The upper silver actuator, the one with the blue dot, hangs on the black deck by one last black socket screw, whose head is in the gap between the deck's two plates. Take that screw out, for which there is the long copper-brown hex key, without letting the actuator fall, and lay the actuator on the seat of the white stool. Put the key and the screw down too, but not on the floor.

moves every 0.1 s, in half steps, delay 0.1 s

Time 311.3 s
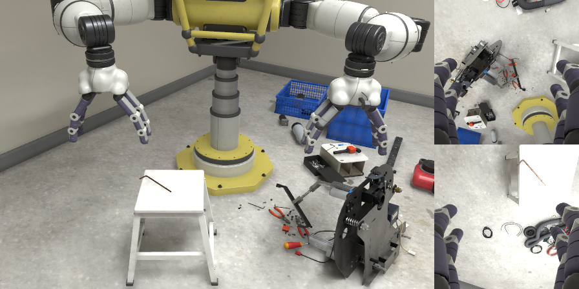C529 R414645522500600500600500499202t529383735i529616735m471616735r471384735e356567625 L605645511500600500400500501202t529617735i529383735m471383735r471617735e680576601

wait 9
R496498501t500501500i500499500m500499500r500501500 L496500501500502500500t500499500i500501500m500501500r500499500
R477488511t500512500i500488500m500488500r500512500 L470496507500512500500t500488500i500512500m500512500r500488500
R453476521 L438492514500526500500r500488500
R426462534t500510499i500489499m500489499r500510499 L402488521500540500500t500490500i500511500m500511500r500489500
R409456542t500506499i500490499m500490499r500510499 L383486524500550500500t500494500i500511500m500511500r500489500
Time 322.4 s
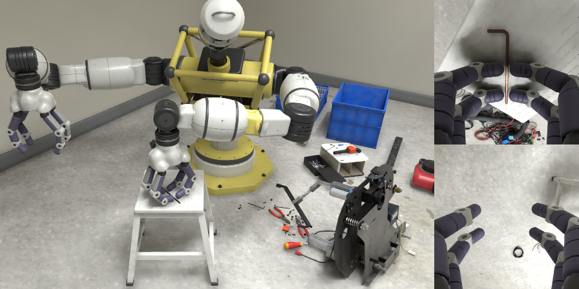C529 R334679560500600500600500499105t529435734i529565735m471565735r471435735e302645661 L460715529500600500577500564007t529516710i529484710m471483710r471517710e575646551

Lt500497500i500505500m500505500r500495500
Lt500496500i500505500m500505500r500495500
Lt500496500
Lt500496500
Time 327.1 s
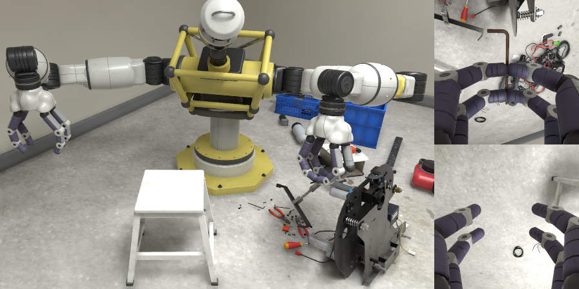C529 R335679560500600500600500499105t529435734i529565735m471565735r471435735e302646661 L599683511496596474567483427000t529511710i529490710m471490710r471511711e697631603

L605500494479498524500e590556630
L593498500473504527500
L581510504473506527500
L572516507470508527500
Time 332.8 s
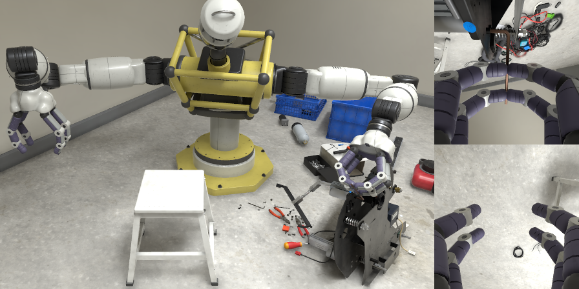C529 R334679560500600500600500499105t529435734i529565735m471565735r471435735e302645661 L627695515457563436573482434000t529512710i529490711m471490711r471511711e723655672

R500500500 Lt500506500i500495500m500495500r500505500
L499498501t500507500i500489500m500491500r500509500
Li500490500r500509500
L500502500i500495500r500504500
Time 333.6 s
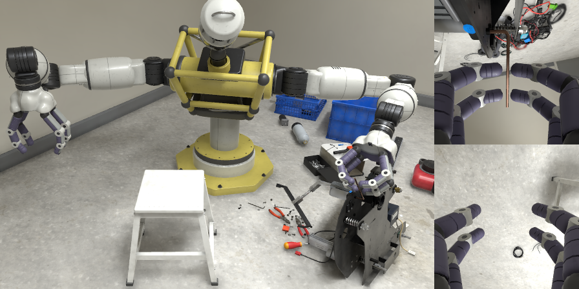C529 R334679560500600500600500499105t529435734i529565735m471565735r471435735e302645661 L627694516454559434573483434014t529520710i529480711m471480711r471520710e723656675

L490450501496506507500
L482438496
R500500500 L475430491500502500500
L477434491
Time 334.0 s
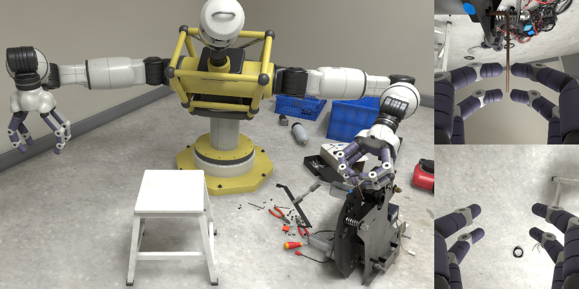C529 R334679560500600500600500499105t529435734i529565735m471565735r471435735e302645661 L625683516449555434571484431014t529519711i529480710m471480711r471520710e723655673

L486458494e500498477
L494484497e500504492
L499500499e500504500
Le501506504
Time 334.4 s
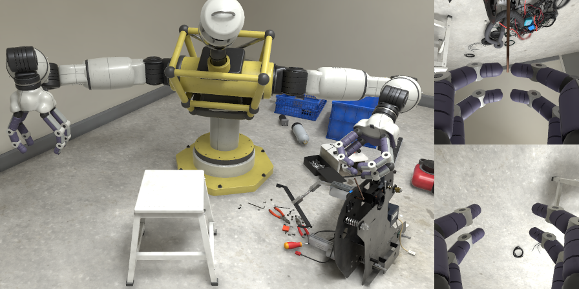C529 R335679560500600500600500499105t529435734i529565735m471565735r471435735e302645661 L622676515449556435571484431014t529519711i529480710m471480711r471520710e723655669

hold
hold
L508498494500498500500t500495500i500505500m500505500r500495500
L516496487
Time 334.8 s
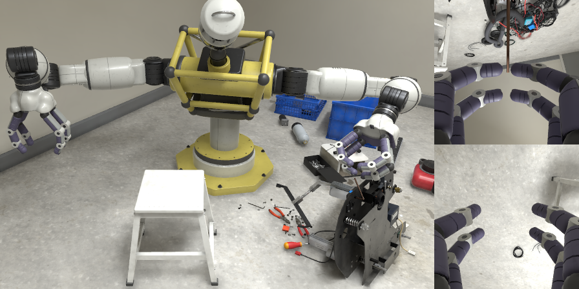C529 R335679560500600500600500499105t529435734i529565735m471565735r471435735e302645661 L622676515449556435570484431014t529519711i529480710m471480711r471520710e723656670

L518494484500498500500t500495500i500505500m500505500r500495500
L516494484t500496500i500505500m500505500r500495500
L510494490t500496500i500505500m500505500r500495500
L501498496t500496500i500505500m500505500r500495500
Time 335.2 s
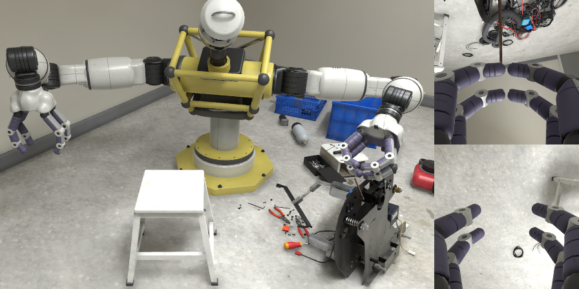C529 R334679560500600500600500499105t529435734i529565735m471565735r471435735e302645661 L626674512449556434571484432000t529512711i529487711m471487711r471513711e723655668

Lt500499498i500503498m500503498r500497498
Lt500497498i500506497m500505497r500495497
Lt500498498i500504498m500503498r500497498
Lt500498499i500503499r500497499
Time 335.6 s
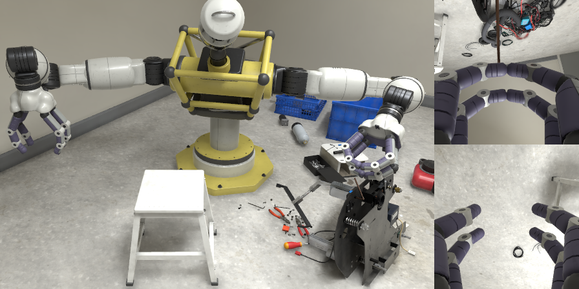C529 R335679560500600500600500499105t529435734i529565735m471565735r471435735e302645661 L626674512449556434571484432000t529511710i529489710m471489710r471511710e723655668

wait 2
L490512487504498496500t500499499i500502499r500498499
L479522473508498492500
L472528466514498486500m500502499
L476522467518496482500
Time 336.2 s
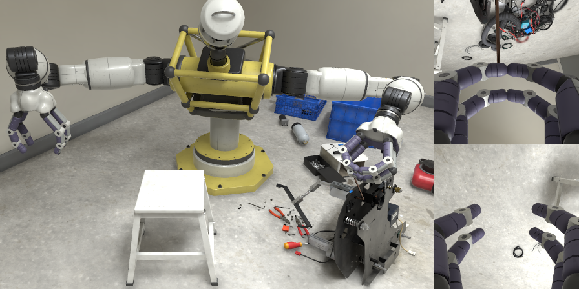C529 R334679560500600500600500499105t529435734i529565735m471565735r471435735e302645661 L623678508452560436571484432000t529511710i529489710m471489710r471511710e722653663

L476522470521494479500
L479526470521494479500
L480530472521494479500
L482530473521494479500
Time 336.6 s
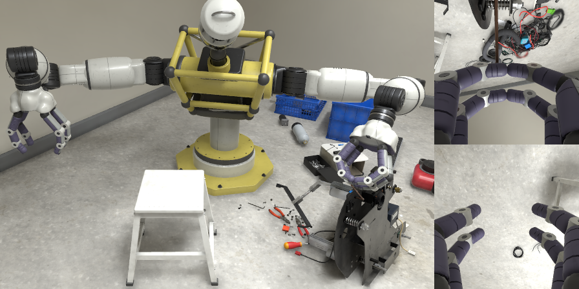C529 R335679560500600500600500499105t529435734i529565735m471565735r471435735e302645661 L620683503462574444571485431000t529512710i529490710m471489710r471511710e719649645

L479532473521494479500i500501500
L480536472520494477500t500499500
L482540473518494479500i500500501e459470414
L482544476518494479500i500499501r500499499e456472417
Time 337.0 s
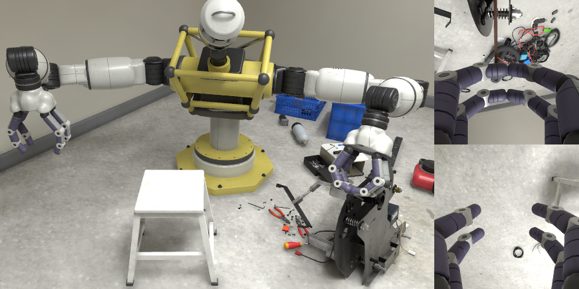C529 R334679560500600500600500499105t529435734i529565735m471565735r471435735e302645661 L617690498477588457571485431000t529512710i529491708m471489710r471511710e710643622

L484544476518494479500t500500499m500501499
L486552477518494479500
L487552479518494479500
L489552480517494477500t500499500i500497503
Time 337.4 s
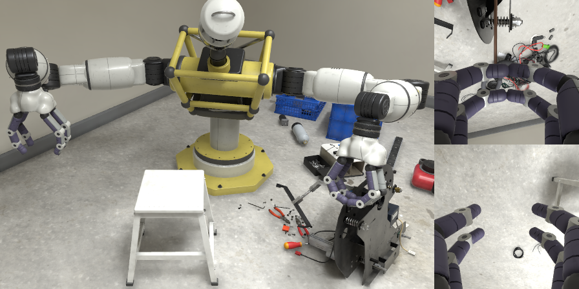C529 R334679560500600500600500499105t529435734i529565735m471565735r471435735e302646661 L616696496489595469571486431000t529513709i529492706m471489710r471512710e703639610

L490560479517494477500t500499500m500502499r500498499
L492564480516494479500i500496504
L497562483510494484500t500500501
L499562487504496490500i500495506
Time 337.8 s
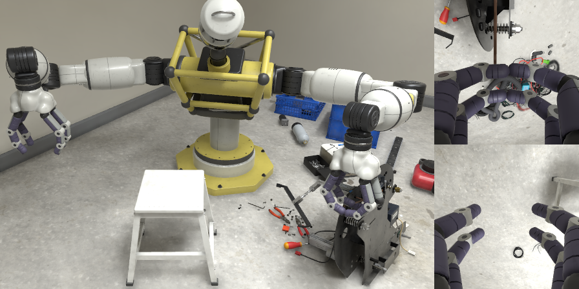C529 R334679560500600500600500499105t529435734i529565735m471565735r471435735e302645661 L615704493505599485571486431000t529514709i529493703m471489710r471511710e690636593

L503562489
L503560489t500499500
L504550493
hold
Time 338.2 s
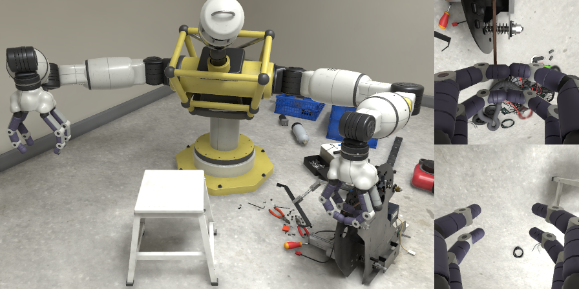C529 R334679560500600500600500499105t529435734i529565735m471565735r471435735e302645661 L615709492507599487571486431000t529515710i529493701m471489710r471511710e688637590

L503536494
Li500495508
hold
L504538496t500497499
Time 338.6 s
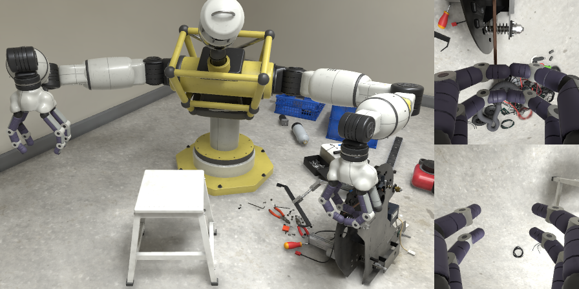C529 R334679560500600500600500499105t529435734i529565735m471565735r471435735e302645661 L615709492507599487571486431000t529515710i529494701m471489710r471511710e688637590

L504546496
L507550496e514508514
Le513508513
L506538497i500495509
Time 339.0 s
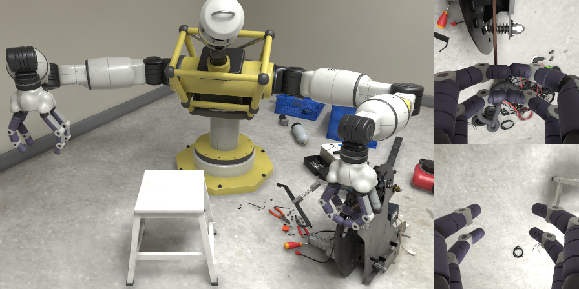C529 R334679560500600500600500499105t529435734i529565735m471565735r471435735e302645661 L615711492507599487571486431000t529515710i529494700m471489710r471511710e688637590

hold
hold
L508546497i500495509
L510554499
